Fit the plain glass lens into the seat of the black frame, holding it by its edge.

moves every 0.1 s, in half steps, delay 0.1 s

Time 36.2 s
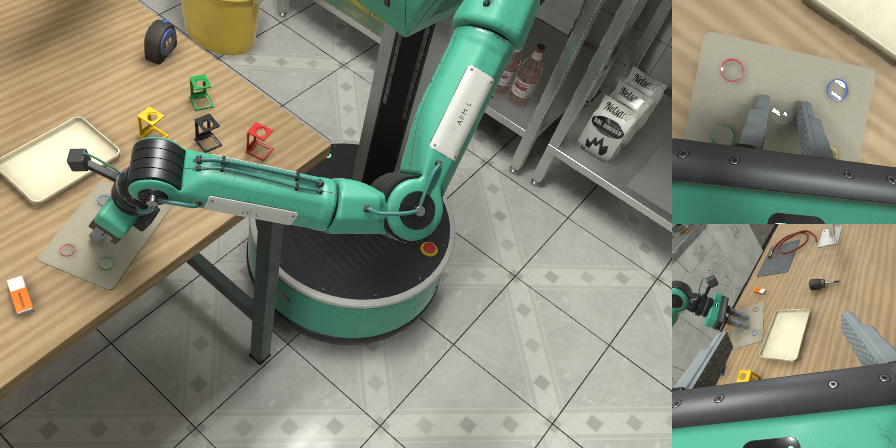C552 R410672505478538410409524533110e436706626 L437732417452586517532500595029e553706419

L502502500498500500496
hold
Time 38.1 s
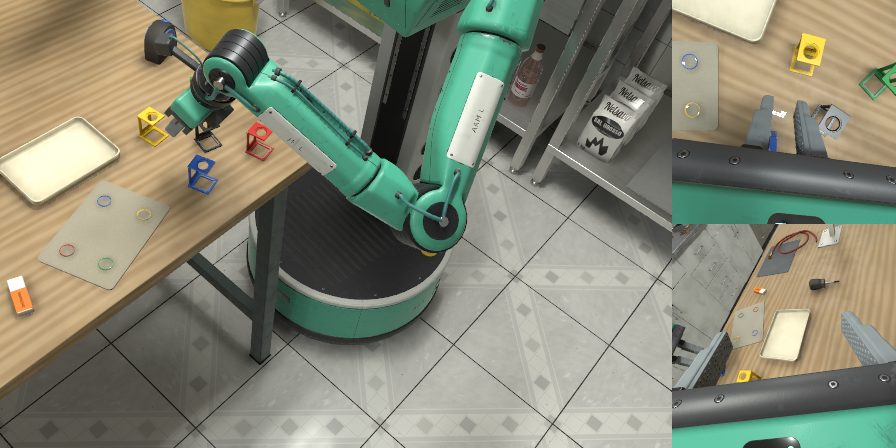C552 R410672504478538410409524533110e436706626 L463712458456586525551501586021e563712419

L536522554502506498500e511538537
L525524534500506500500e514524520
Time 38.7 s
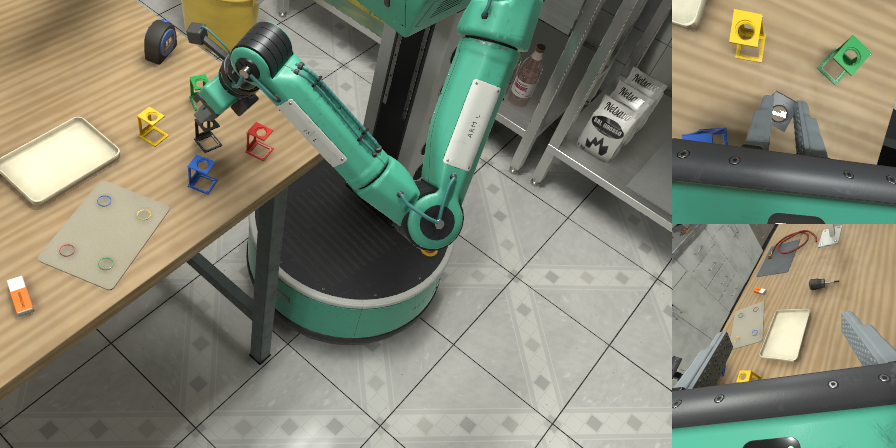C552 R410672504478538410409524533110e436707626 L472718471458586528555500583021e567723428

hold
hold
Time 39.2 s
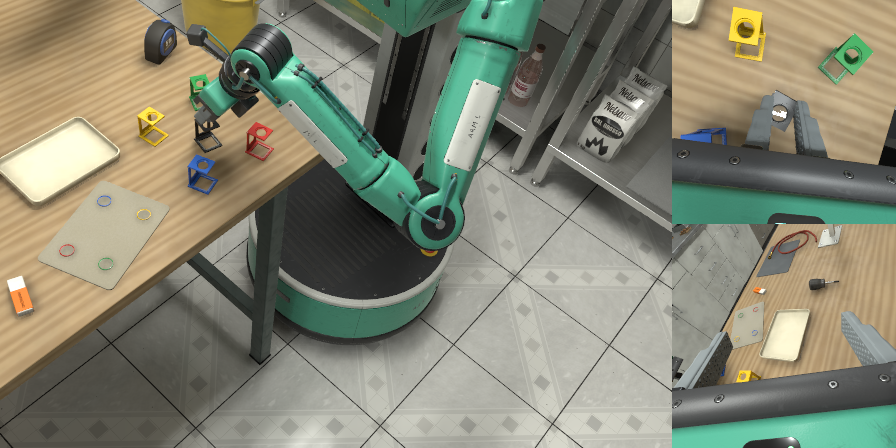C552 R410672505478538410409524533110e436706626 L472719471458586528555500583021e567723429

L502508498
hold
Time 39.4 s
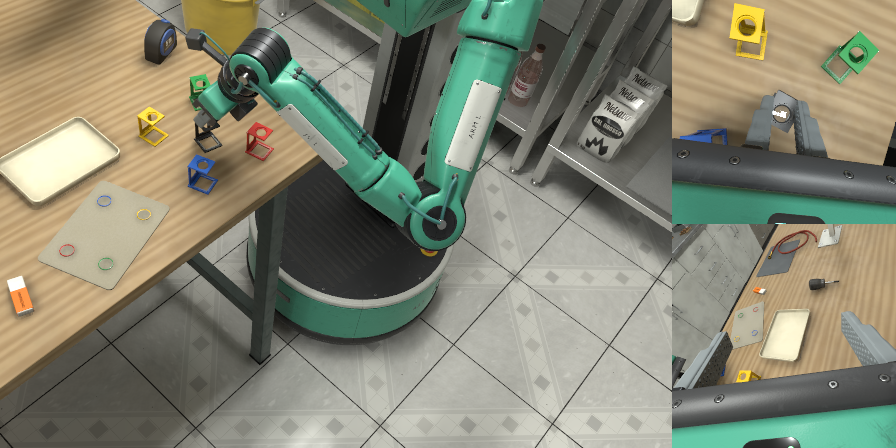C552 R409672504478538410409524533110e436706626 L471720470458586528555500583021e568723429

hold
L504498501
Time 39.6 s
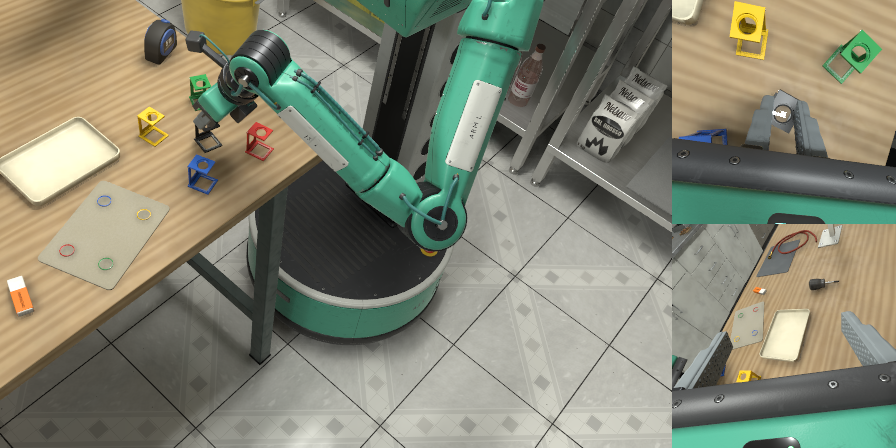C552 R410672505478538410409524533110e436706626 L471721470458586528555500583021e568723429

hold
hold
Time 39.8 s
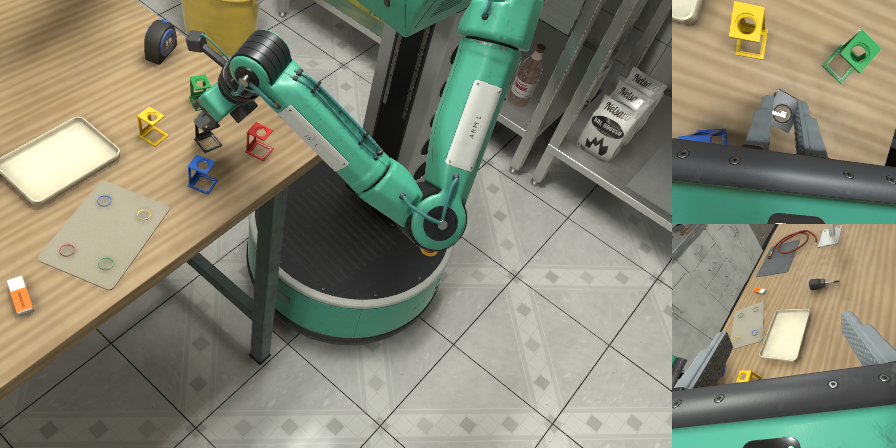C552 R409672504478538410409524533110e436706626 L471721470458586528555500583021e568723429

hold
L502498502500500500510
L502498502500500500506
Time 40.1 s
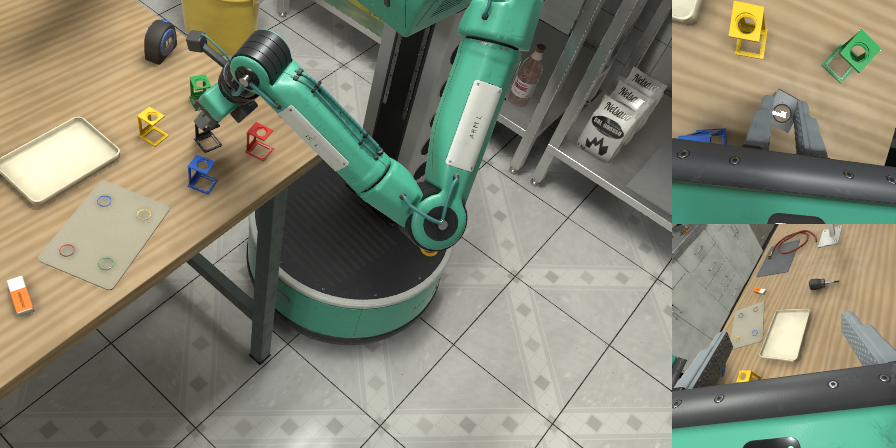C552 R410672504478538410409524533110e436706626 L471721470458586528555500583021e568723429

hold
hold
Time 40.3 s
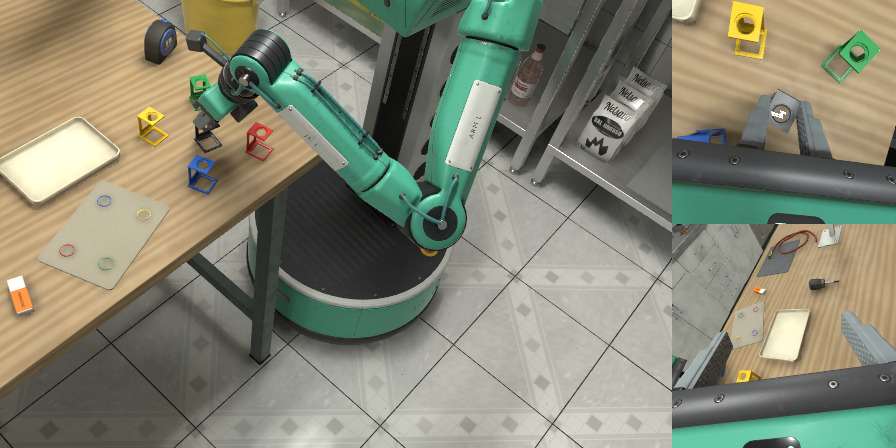C552 R409672504478538410409524533110e436706626 L471721471458586528555500583027e568723429

L504492499
L504478499
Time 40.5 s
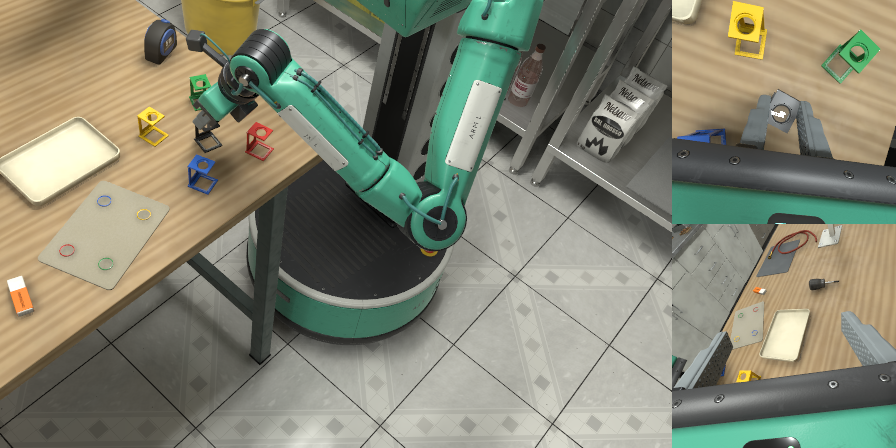C552 R409672504478538410409524533110e436706626 L471721471458586528555500583027e568723429

L506452497
L513426492e462492505
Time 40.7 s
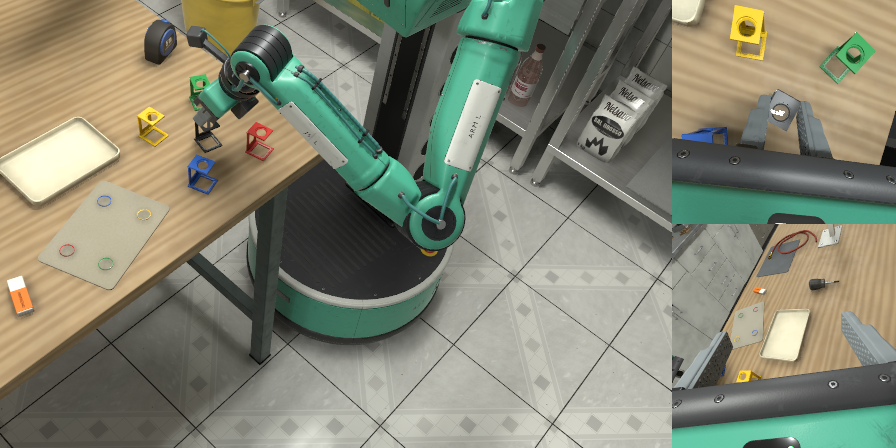C552 R410672504478538410409524533110e436707626 L472717471458586528555500583027e567723429

L522410486e453502523
L533406482e448504530
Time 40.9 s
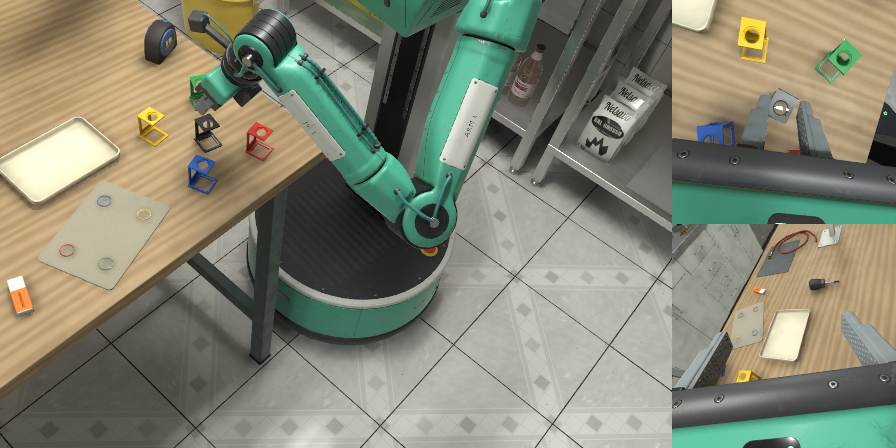C552 R409672504478538410409524533110e436707626 L473711470458586528555500583027e563722429

L535422477e457500522
L525454483500502500500e475496509
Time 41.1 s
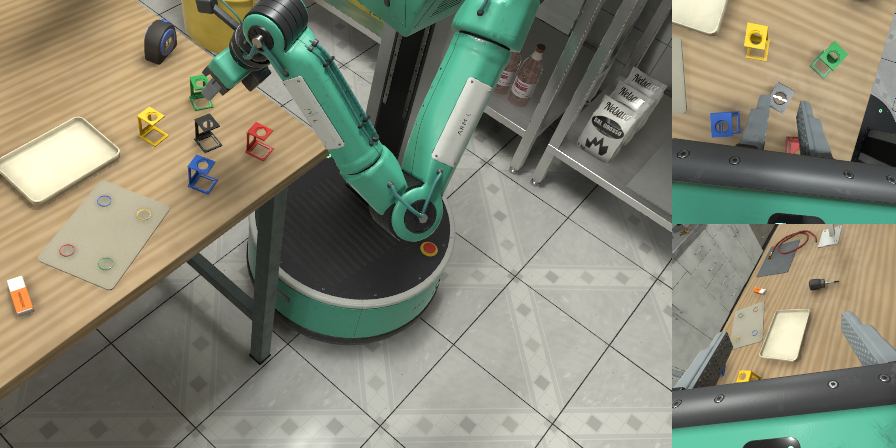C552 R409672505478538410409524533110e436706626 L477698467458586528555500583027e558722432

L512480490
hold
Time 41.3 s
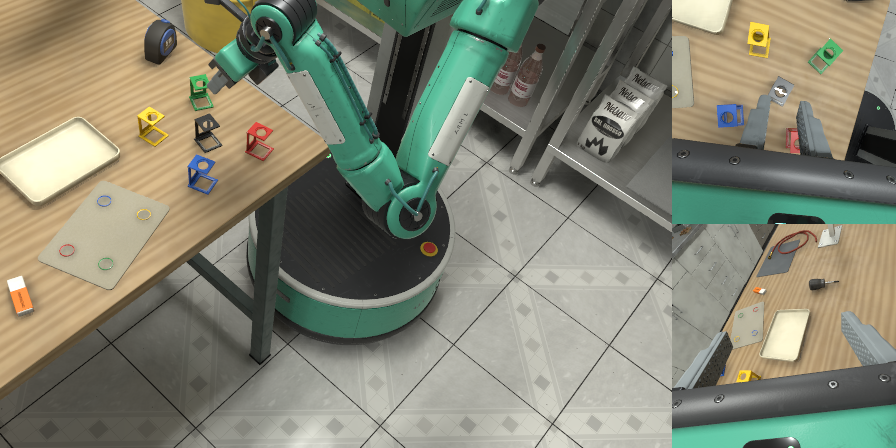C552 R410672505478538410409524533110e436706626 L479695466458586528556500583027e555722433

hold
hold
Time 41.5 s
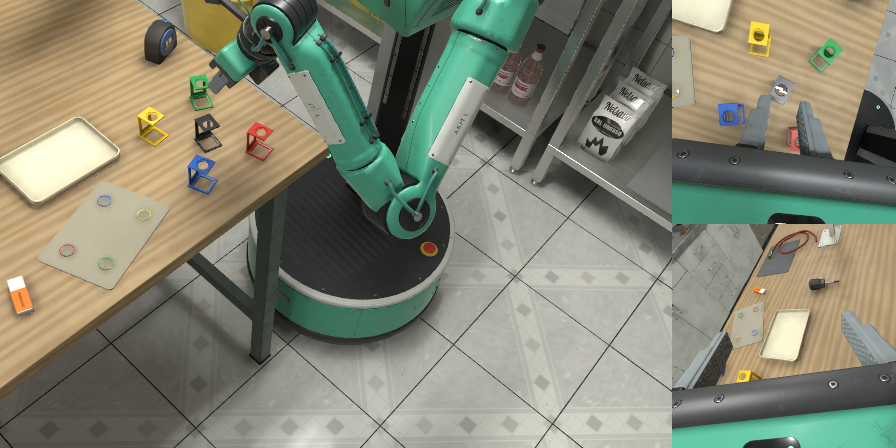C552 R410672504478538410409524533110e436706626 L479694465458586528556500583027e555721433

hold
hold
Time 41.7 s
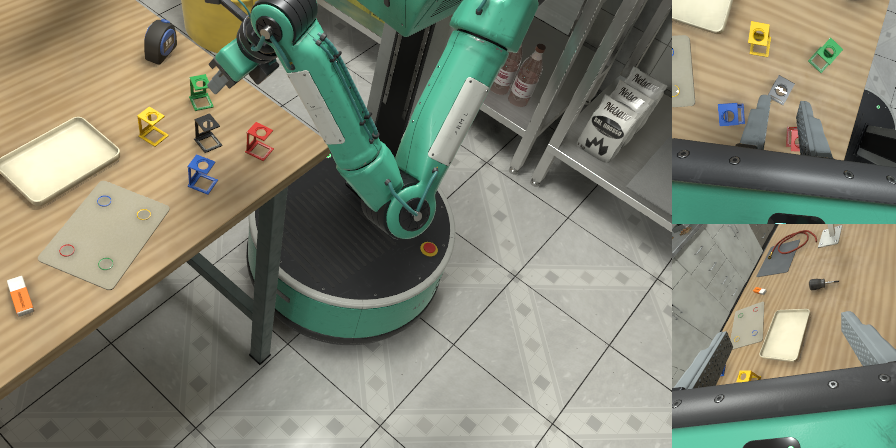C552 R409672505478538410409524533110e436706626 L479694465458586528556500583027e555721433

hold
hold
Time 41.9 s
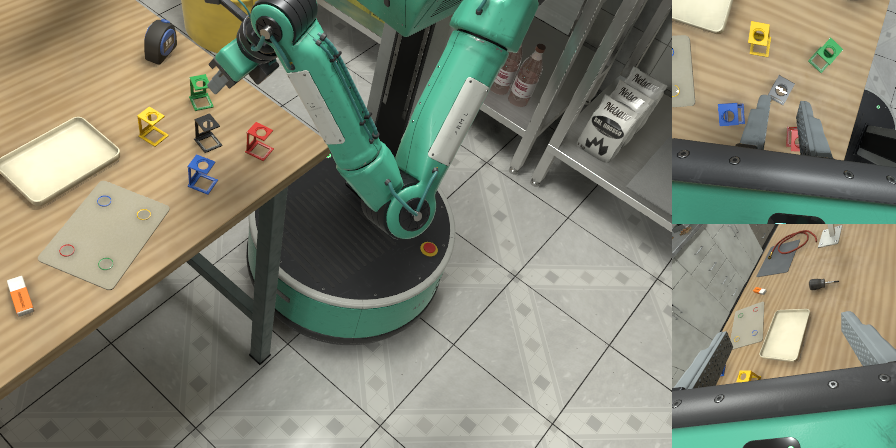C552 R410672504478538410409524533110e436706626 L479695465458586528556500583027e555721433

hold
hold
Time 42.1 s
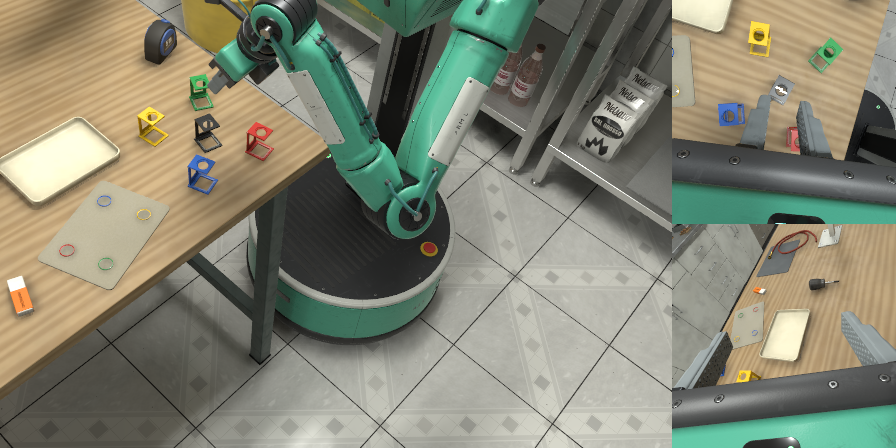C552 R409672504478538410409524533110e436706626 L479695465458586528556500583027e555721433

done
